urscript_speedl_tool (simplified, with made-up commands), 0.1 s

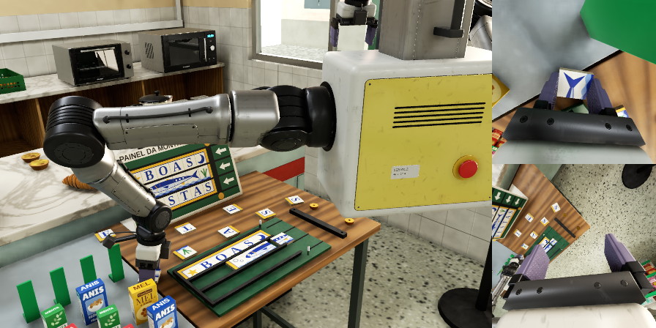R 303 153 1275, -2 98 20, 99 0 12, 94. L -261 674 898, -14 99 0, 1 0 100, 49. Base. Camera 697, -1 39 92, 100 2 0

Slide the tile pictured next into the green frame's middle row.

right: speedl(in_tool([0.000, 0.000, 0.000, 0.00, 0.00, 0.00]), a=5)
right: rq_move(0)
left: speedl(in_tool([-0.116, 0.062, -0.117, -0.12, -0.01, 0.84]), a=5)
left: rq_move(148)
set_base([0.000, 0.000, 0.00])
